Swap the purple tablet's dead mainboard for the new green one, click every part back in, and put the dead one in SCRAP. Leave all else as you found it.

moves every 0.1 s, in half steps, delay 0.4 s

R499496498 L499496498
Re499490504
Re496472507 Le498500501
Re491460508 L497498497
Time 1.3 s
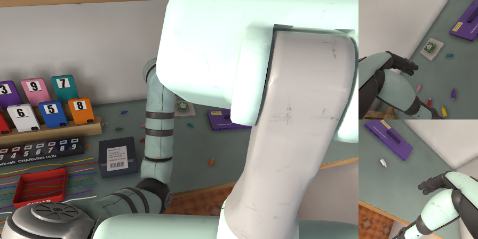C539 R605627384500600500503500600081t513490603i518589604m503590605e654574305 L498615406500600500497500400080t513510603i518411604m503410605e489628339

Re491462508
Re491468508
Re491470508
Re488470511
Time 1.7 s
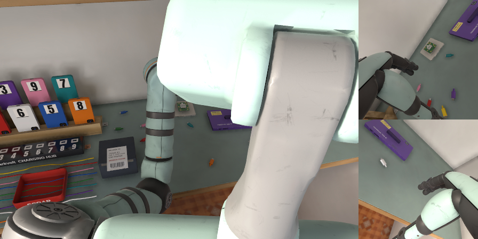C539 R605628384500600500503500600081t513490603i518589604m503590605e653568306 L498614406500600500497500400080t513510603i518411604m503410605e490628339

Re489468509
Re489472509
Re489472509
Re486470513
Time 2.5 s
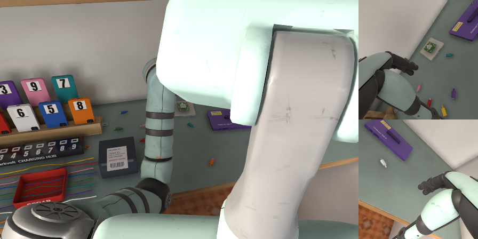C539 R605627384500600500503500600081t513490603i518589604m503590605e649554308 L498614406500600500497500400080t513510603i518411604m503410605e489628339

R499496498e474458518
Re482474512
R499496498
hold
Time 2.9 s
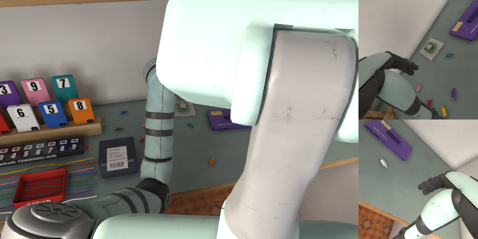C539 R605628384500600500503500600081t513490603i518589604m503590605e645546310 L498615406500600500497500400080t513510603i518411604m503410605e489628339

hold
hold
B502497501
B506491505
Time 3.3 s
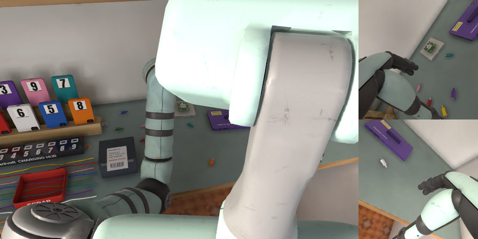C539 R605627384500600500503500600081t513490603i518589604m503590605e643542311 L498614406500600500497500400080t513510603i518411604m503410605e490628339

B511482510
B517472515
B523464519
B528458523
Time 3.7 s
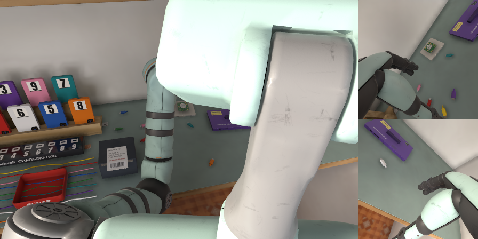C539 R605627385500600500502500600081t513490603i518589604m503590605e644542313 L498614407500600500498500400080t513510603i518411604m503410605e491628340

L504498501 B531452526
B534448529
B536446530
B536445530
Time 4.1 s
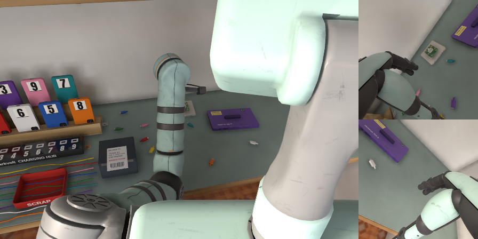C539 R614627399500600500496500600081t513490603i518589604m503590605e656542330 L506614415500600500504500400080t513510603i518411604m503410605e502628347

B536445530
B534447529
B532451527
B528456524
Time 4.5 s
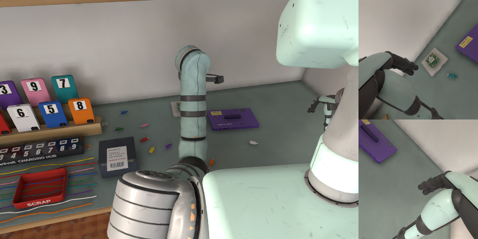C539 R626628422500600500487500599081t513490603i518589604m503590605e674542356 L517615428500600500513500401080t513510603i518411604m503410605e518628360

B524462521
B519470517
B514479512
B508488506
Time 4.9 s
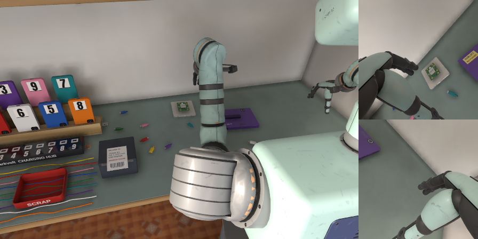C539 R635628444500600500479500598081t513490603i518589604m503590605e688542382 L526615441500600500521500402080t513510603i518411604m503410605e533628373

hold
R500496494 B498504498
B496509495
hold
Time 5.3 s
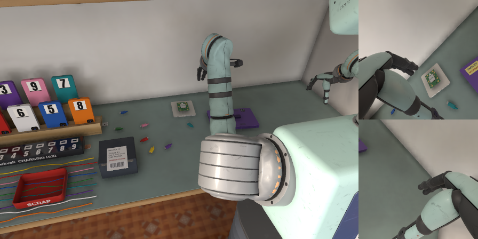C539 R637628454500600500476500597081t513490603i518589604m503590605e693542393 L529615447500600500524500403080t513510603i518411604m503410605e538628379

R496496499
hold
hold
hold
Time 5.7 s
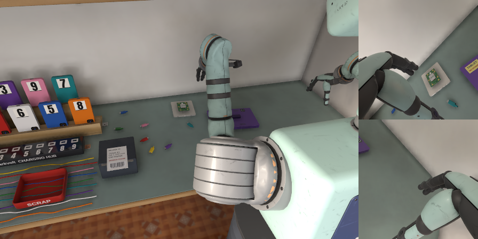C539 R636627450500600500477500597081t513490603i518589604m503590605e692542391 L527614445500600500523500403080t513510603i518411604m503410605e537628378

hold
hold
hold
hold
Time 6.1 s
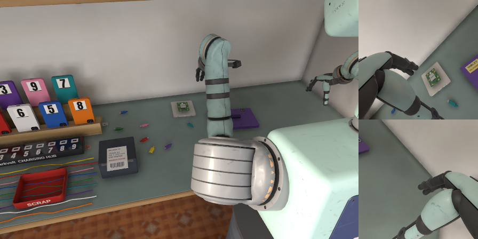C539 R637628451500600500477500597081t513490603i518589604m503590605e692543391 L528615446500600500523500403080t513510603i518411604m503410605e537628378

hold
hold
hold
hold
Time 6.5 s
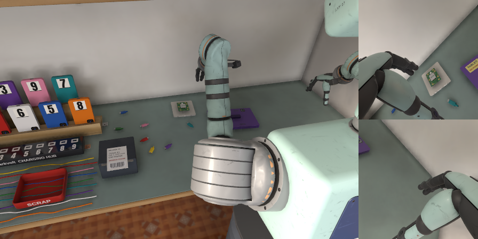C539 R636628451500600500477500597081t513490603i518589604m503590605e692542391 L527615445500600500523500403080t513510603i518411604m503410605e537628378

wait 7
R477500500502502501500 L497508512498502499500e474500505
R454506501504502501500e475510537 L497522530496504499500e445500509
R430512505504504499500e466524553 L494536550494504498500e419492514
R413514506506504500500e453530563 L494546563492506498500e401480517
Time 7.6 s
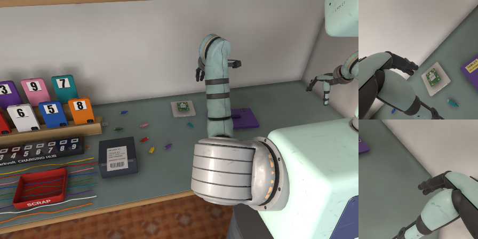C539 R637628451500600500477500597081t513490603i518589604m503590605e692542391 L528615445500600500523500403080t513510603i518411604m503410605e537628378

R403516505508504502500 L496554572493508496500e400462521
R398518506510506503500 L496556574493508496500e416448526
R396518506510506503500 L493552569493506496500e440438529
R397518504508506502500 L492548564493506496500e475440530
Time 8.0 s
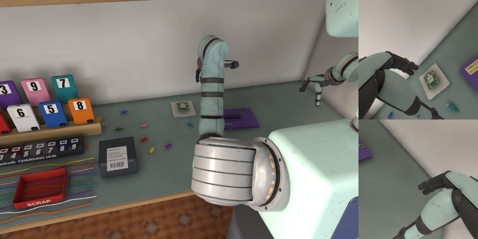C539 R625630452500600502479498598081t513490603i518589604m503590605e684546402 L527621454500600496521496402080t513510603i518411604m503410605e521626381

R403516505508506502500 L493538552497504497500e501450527
R411516506508504502500 L497526539499504498500e513462520
R426512504508504502500 L499510518e511478513
R448508502 L501500502e505492505
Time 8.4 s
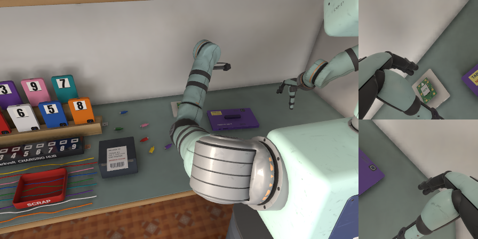C539 R603635454499600508483492598081t513490603i518589604m503590605e663549415 L526633470501599488515488402080t513510603i518411604m503410605e509613387

R473500499 Le499498502
R492498498502500501500
L501498498500500500500
L501496498
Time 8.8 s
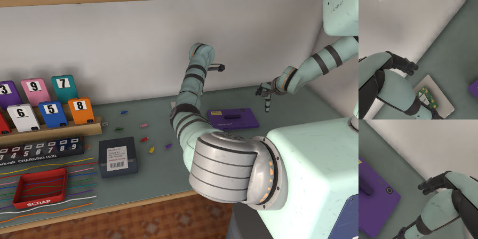C539 R585639456499599513487487598081t513490603i518589604m503590605e647552421 L526639477502599486513486402080t513510603i518411604m503410605e511609390

R501496498
hold
Le484484504
Le467468505
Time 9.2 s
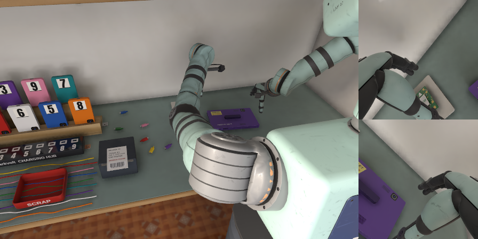C539 R583639456498599514487486598081t513490603i518589604m503590605e646553421 L526639477502599486513486402080t513510603i518411604m503410605e510609390

L499496498e463458506
Le467454507
Le471452508
Le475450507
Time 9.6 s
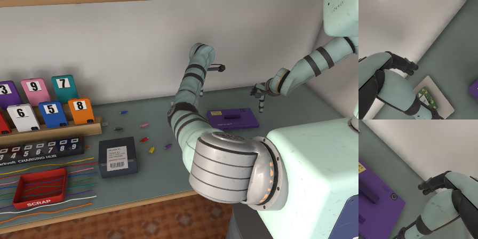C539 R583639456498599514487486598081t513490603i518589604m503590605e646553421 L526639477502599486513486402080t513510603i518411604m503410605e507606390

Le483448508
Le490446507
Le496446507
Le502448507
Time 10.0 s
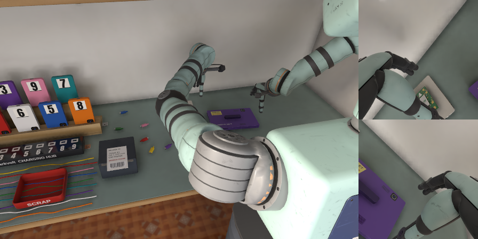C539 R583639456498599514487486598081t513490603i518589604m503590605e646553421 L526639477502599486513486402080t513510603i518411604m503410605e499596391

L499496496e509456507
Le509478505
hold
hold
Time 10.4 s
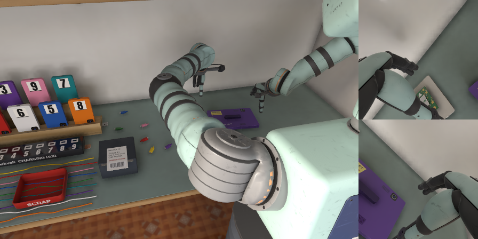C539 R583639456498599514487486598081t513490603i518589604m503590605e646553421 L526639477502599486513486402080t513510603i518411604m503410605e497584392

hold
R501496498
L501494496
R501494498e504508501 Le499506504
Re506510502 Le494510507
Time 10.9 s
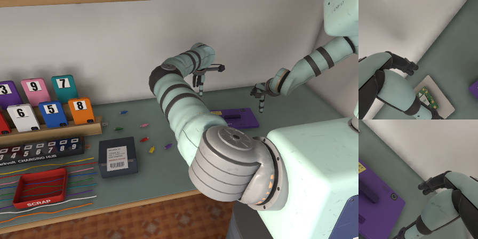C539 R583639456498599514487486598081t513490603i518589604m503590605e646553421 L526639477502599486513486402080t513510603i518411604m503410605e497580392

R501496498e508512502 L499496498e490514507
Re508512502 Le488514507
Re508514502 Le487518509
Re510516503 Le487520511
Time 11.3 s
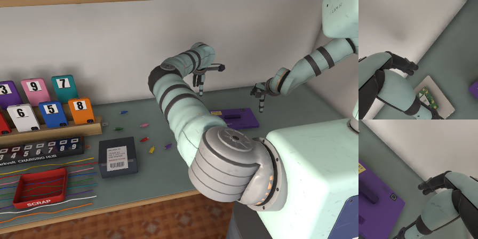C539 R583639456498599514487486598081t513490603i518589604m503590605e646554421 L526639477502599486513486402080t513510603i518411604m503410605e496581393

Re510518503 Le487522511
Re510518501 Le487522511
Re510520501 Le488522511
Re510522503 Le488524511
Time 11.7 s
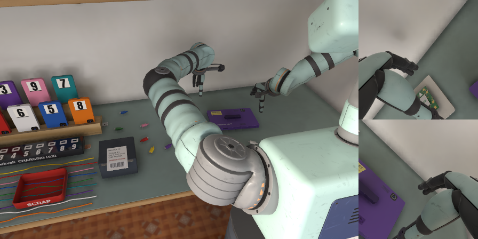C539 R583639456498599514487486598081t513490603i518589604m503590605e649556421 L526638477502599486513486402080t513510603i518411604m503410605e492584394

Re510522501 L501494498e490524512
Re510524503 Le492524512
R501498498e508524502 Le493522510
Re505518504 L501498496e495518509
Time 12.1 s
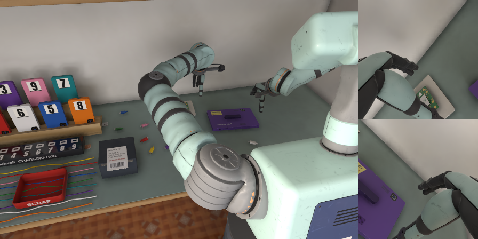C539 R583638456498599514487486598081t513490603i518589604m503590605e651560422 L526638477502599486513486402080t513510603i518411604m503410605e488589396

Re503516503 L501500496e500516508
R501498498 Le502510507
R499500496
hold
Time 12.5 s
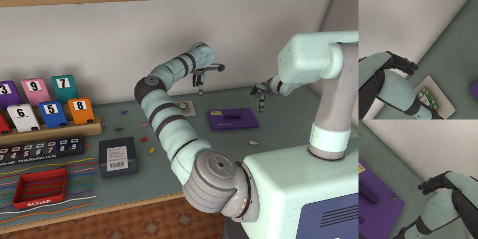C539 R583639456498599514487486598081t513490603i518589604m503590605e654565422 L526639477502599486513486402080t513510603i518411604m503410605e485593398

hold
R501500498
hold
R498502499 L502502499
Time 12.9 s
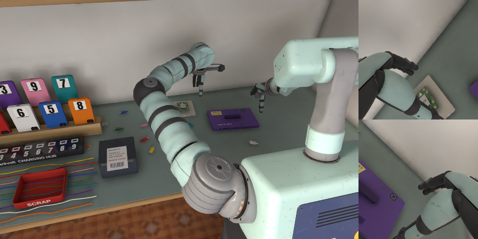C539 R583638456498599514487486598081t513490603i518589604m503590605e654565421 L526638477502599486513486402080t513510603i518411604m503410605e485593398

R488516497t500506501i500496501m500498500 L515510504t500495501i500503501m500502500
R474534495t500501500i500499500 L530524511t500499500i500501500m500501500
R458552494t500508502i500495501m500496500 L548538516t500492502i500505502m500504500
R445564495t500498500i500502500m500499500 L560548521t500502500i500499500m500501500
R433558495m500501500 L575546521
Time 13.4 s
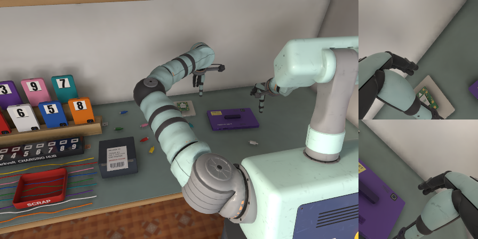C539 R582639456498599514487486598081t513490603i518589604m503590605e652566422 L526639477502599486513486402080t513510603i518411604m503411605e486594399

R426544497t500496499 L584538518m500499500
R434526498 L592526514m500499500
R449514496499500502500 L595518509502500501500
R472506496 L591512495
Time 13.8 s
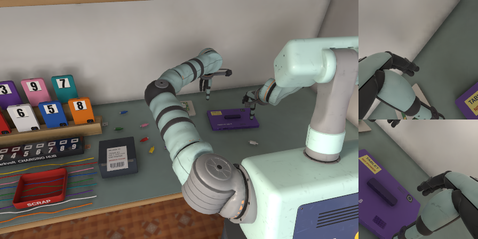C539 R572652455499599514487486598080t513494604i518586605m503587605e637573428 L538648482502599486513485402080t513506604i518413605m503413605e498600405

R492500498 L576510480
L550510456
L527508435e477488500
L509506434
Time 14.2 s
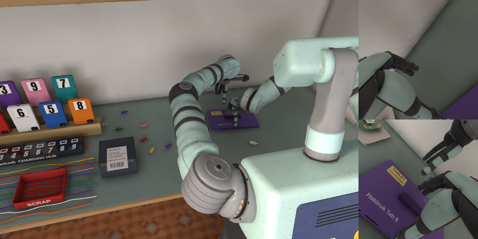C539 R559657455498599513488486598081t513491604i518588605m503588605e626577430 L558654485502599485513485402080t513509604i518412605m503412605e515603409

L501504446
L499500468
hold
hold
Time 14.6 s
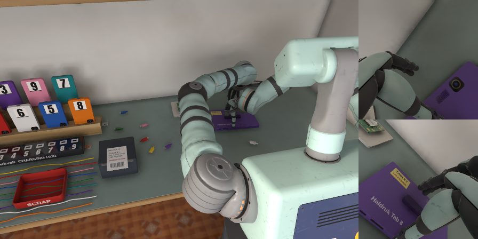C539 R559658455498599514487486598081t513491604i518588605m503588605e626577430 L568657475502599487513486402080t513509604i518412605m503412605e512601408

hold
hold
hold
L499496496
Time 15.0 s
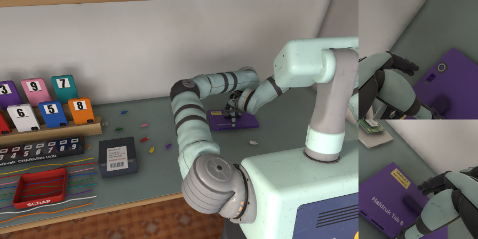C539 R559658455498599514487486598081t513491604i518588605m503588605e626577430 L568657470502599486513486402080t513509604i518412605m503412605e510600408

R501494496 L499494496
hold
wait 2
R499506498t500501501i500498501m500498500e489508501 L501506496t500499500i500501500m500501500
R499516498e489512503 L501516496
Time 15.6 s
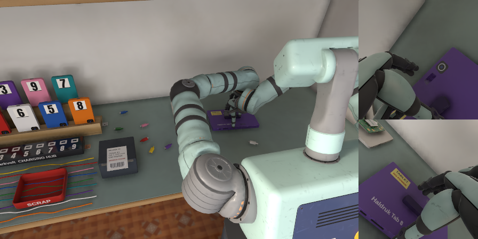C539 R559657455498599514487486598081t513491604i518588605m503588605e626577430 L568657470502599486513486402080t513509604i518412605m503412605e510600408

R500520500m500499500 L501520498
R500520500 L501518498
R501518498 L502516499
R501514498 L501514498
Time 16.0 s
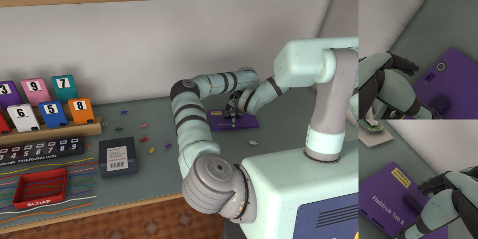C539 R559659455498599514487486598081t513491604i518587605m503587605e625578430 L568659469502599486513486402080t513508604i518413605m503413605e510601408

hold
L501500496
hold
R501500498m500499500
